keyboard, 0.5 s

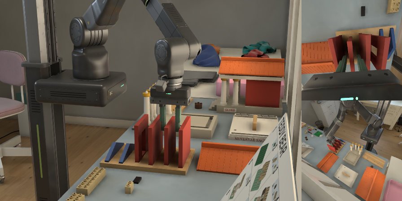R 54 409 1192, 0 100 0, -96 0 26, 31. Base. Camera 521, 0 27 96, 100 1 0

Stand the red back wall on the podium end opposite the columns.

> f1 x31
